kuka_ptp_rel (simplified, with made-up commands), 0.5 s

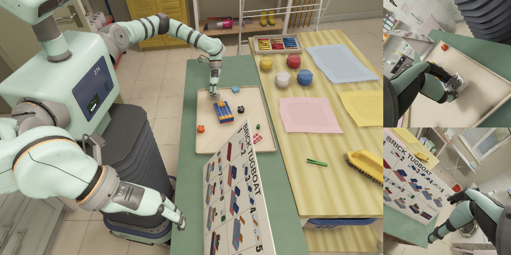R joints 17 129 -4 119 122 -55 49, 429 -361 352, -1 0 -100, 100 0 -1, 81, tips 13 -10 103, 18 89 104, 3 90 105. L joints 29 77 -40 92 136 -71 -60, 415 361 46, 0 0 -100, -13 99 0, 27, tips 13 -19 104, 20 -58 105, 5 -58 105. Torso joints 260. Base. Camera 570 -484 748, -23 64 -74, 97 22 -11

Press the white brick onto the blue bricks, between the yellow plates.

R: PTP_REL {A1 -0.22, A2 -0.01, A3 0.18, A4 -0.09, A5 0.00, A6 0.01, A7 -0.03}
L: PTP_REL {A1 0.21, A2 6.58, A3 -2.75, A4 13.63, A5 -20.21, A6 24.18, A7 31.18}
L: GRIP(11.7)
